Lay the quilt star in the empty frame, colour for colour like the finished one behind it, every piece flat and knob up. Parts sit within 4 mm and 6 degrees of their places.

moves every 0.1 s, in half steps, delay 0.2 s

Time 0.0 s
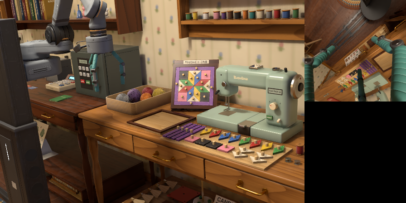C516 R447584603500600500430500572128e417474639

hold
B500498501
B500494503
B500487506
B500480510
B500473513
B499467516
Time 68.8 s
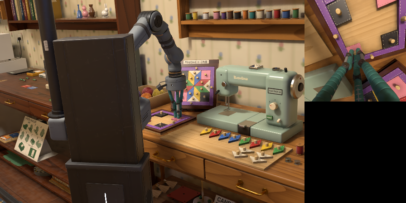C516 R520648685500600500409500542016e496529655

hold
hold
R500486500
R499470498
R504460491500504500500
R510460481500510500500
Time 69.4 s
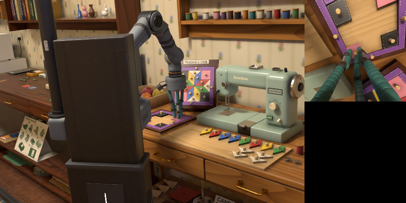C516 R520645685500600500409500542022e495526654

R519472462500516500500
R529488443500522500500
R539498422498526501500
R548500405498526501500
R552500400500524500500
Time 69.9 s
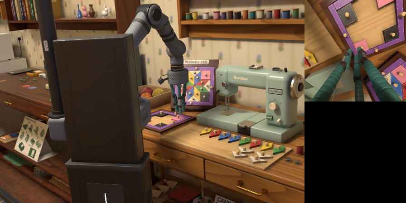C516 R525638675500600501416500554022e498520645

R552500398500524500500
R550500398498524501500
R550500398498524501500
R550500398498524501500
R554500397498526501500
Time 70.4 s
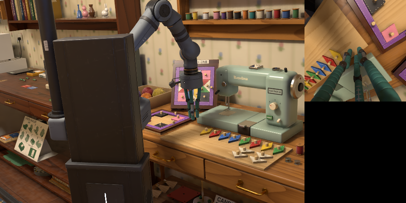C516 R539638648500600501430500572022e509516630

R552500398498526501500
R552500398498524501500
R550500398500524500500
R552500398499524498500
R551500396498526499500e532512440
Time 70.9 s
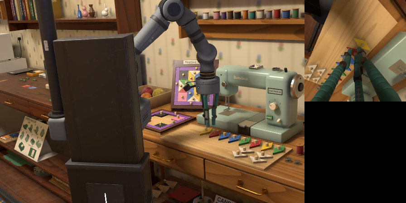C516 R553638621499600501449499586022e521516613

R550500398498524501500
R550500398500524500500
R552500400499524498500
R545500410498524499500
R538502424498524501500
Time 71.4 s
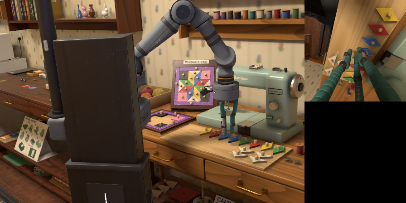C516 R567638593500600501470499595022e531519596

R530504442500524500500
R522510457499520498500
R512512476498512499500
R503514489498506499500
R503510497
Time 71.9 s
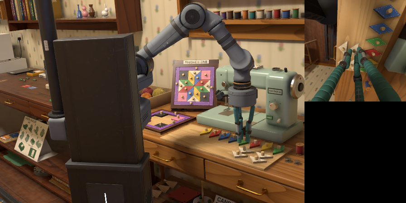C516 R576640576500600501490499599022e537523587

R502506499500502500500
R500502500
hold
hold
R500512500
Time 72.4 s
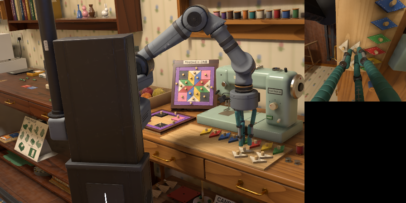C516 R576642576500600500492500600022e538524586

R500524500
R500526500
R500520500499500498486
R500512500
R500506500
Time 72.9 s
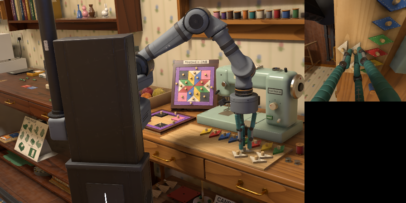C516 R576646576500600500492500600022e540527586

R500504500
hold
hold
R500488500
R499472502501500502490
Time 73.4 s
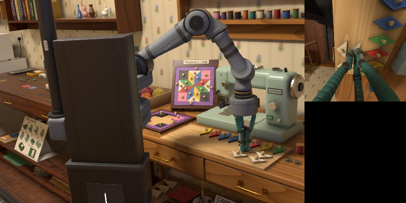C516 R576647576501600500492500600011e540528586

R496460507
R490458517
R482468536
R472480553500500500500
R463492574
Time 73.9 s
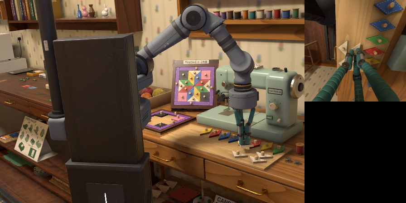C516 R575639578500600500492500600011e535521589

R455498588
R450500596
R450500596
R452500595
R452500595
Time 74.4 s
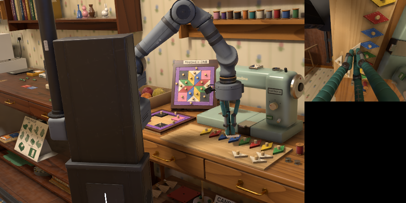C516 R563637600500600500492500600011e525517604

R451500597502502501500
R450500596
R450500594
R452500595
R451500597
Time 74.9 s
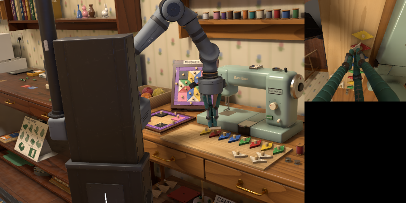C516 R550637625500600500493500600011e514516619

R450500596
R452500595
R452500595
R452500595
R450500596
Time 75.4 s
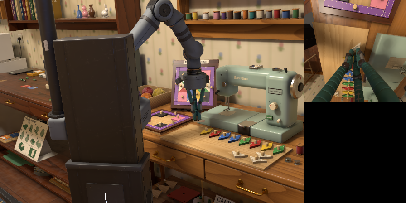C516 R536637651500600500493500600011e504517635

R450500594502502499500
R450500596
R450500596
R452500593
R458500583
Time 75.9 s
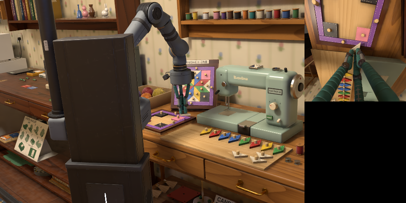C516 R523637677500600500494500600011e493521649

R465500571502500501500
R473504555
R481510540
R490514523
R495516512
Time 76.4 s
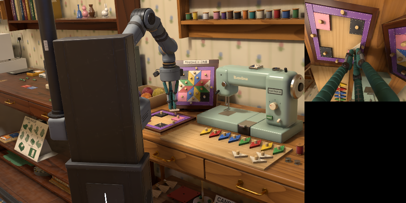C516 R513638696500600500494500600011e488527658

R499512504
R500506500
hold
hold
R500500500
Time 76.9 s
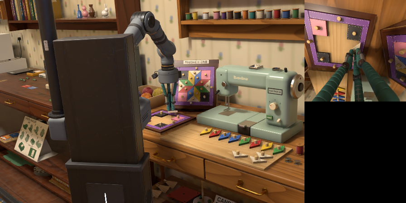C516 R511641698500600500494500600011e488529659

hold
R500502500
R500512500500504500500
R500522500500506500500
R500524500
R500522500
R500516500
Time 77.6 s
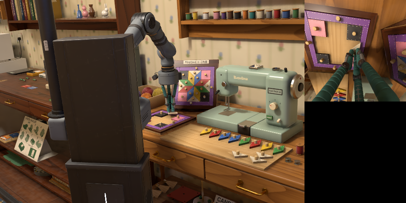C516 R511644698500600500497500600011e489531660

R500514500499500498511
hold
R500502500500500500500
hold
hold
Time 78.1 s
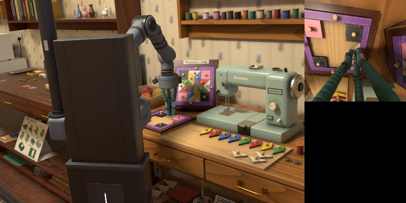C516 R511647698500600500497500600021e489533661

hold
R500486500
R500470500
R504458491e492478484
R507460480
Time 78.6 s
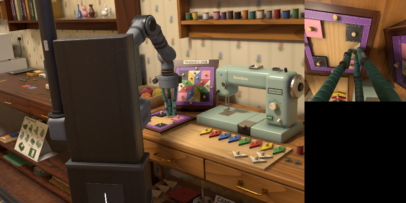C516 R512645698500600500497500600022e488531660

R515472463
R523490444
R534498423
R540500407
R544500398
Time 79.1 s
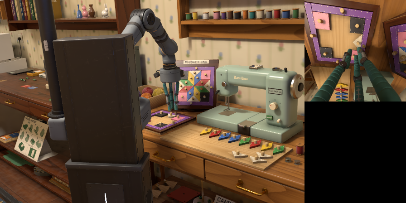C516 R516638688500600501497499600022e490524652

R544500398
R542500398
R542500400
R542500400
R542500398
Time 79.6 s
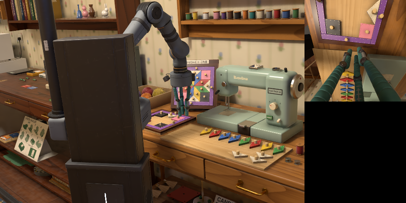C516 R527638661500600501497499600022e499518637

R542500398
R544500398
R542502400
R542500400
R542500398
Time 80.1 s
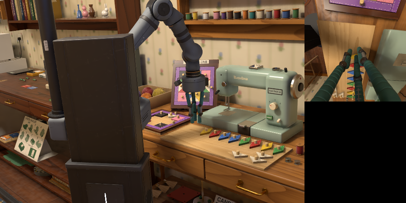C516 R539638634500600501497499600022e510515621

R544500398
R544500398
R544500398
R542500400
R542500398
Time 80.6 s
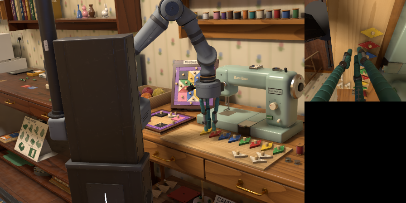C516 R551638607500600501497499600022e520515605

R542500398e526516442
R540500401e524518442
R537500412
R534502425498500499500
R525506444
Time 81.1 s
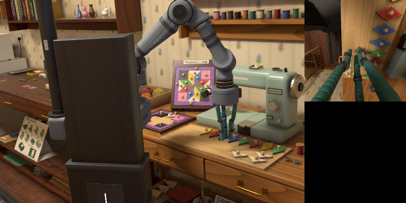C516 R563638580500600501497499600022e528519588

R517508461
R510510475
R505512488
R503510497
R500506500
